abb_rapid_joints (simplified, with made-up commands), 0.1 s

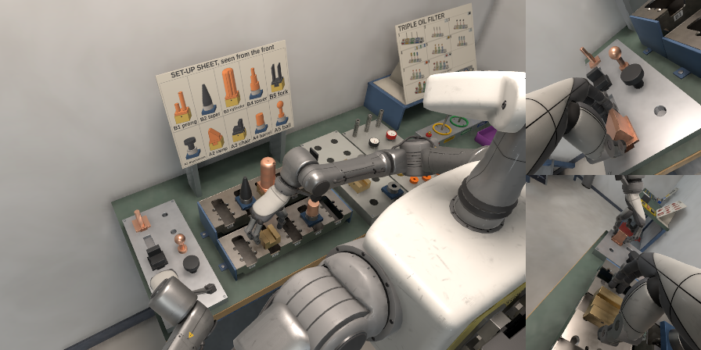R joints 46 28 -66 113 57 -62 -5, 475 75 76, -1 -1 -100, 1 100 -1, 64, tips 12 10 134, 26 90 136, 7 90 136, -11 45 65. L joints -7 67 -37 127 9 -53 65, 440 379 29, 0 0 -100, -100 0 0, 33, tips 15 -26 134, 25 -75 135, 7 -75 135, -11 -43 69. Torso joints 868. Base. Camera -81 415 975, 61 -35 -71, -50 -86 0
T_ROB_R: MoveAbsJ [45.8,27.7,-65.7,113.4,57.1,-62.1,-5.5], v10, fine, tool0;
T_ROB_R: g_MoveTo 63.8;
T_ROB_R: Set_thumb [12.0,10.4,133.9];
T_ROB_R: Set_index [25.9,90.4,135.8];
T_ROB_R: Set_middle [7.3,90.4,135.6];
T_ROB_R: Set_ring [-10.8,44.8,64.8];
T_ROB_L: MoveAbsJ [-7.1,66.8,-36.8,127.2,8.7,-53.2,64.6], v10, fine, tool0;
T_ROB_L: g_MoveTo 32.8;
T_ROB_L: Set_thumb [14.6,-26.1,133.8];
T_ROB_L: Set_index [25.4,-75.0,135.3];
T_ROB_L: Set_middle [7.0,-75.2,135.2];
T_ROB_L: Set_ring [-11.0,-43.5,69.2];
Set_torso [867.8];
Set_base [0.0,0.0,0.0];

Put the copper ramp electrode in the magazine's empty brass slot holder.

T_ROB_R: MoveAbsJ [47.5,28.7,-64.5,116.3,58.1,-64.6,-2.8], v150, fine, tool0;
T_ROB_R: g_MoveTo 66.7;
T_ROB_R: Set_thumb [11.4,9.0,134.0];
T_ROB_R: Set_index [25.9,91.8,135.7];
T_ROB_R: Set_middle [7.2,92.9,135.6];
T_ROB_R: Set_ring [-10.9,43.8,69.8];
T_ROB_L: g_MoveTo 17.1;
T_ROB_L: Set_thumb [17.4,-55.4,124.0];
T_ROB_L: Set_index [23.6,-59.5,131.2];
T_ROB_L: Set_middle [6.0,-59.2,129.2];
T_ROB_L: Set_ring [-11.0,-43.5,66.2];
Set_base [-0.1,-0.1,0.0];
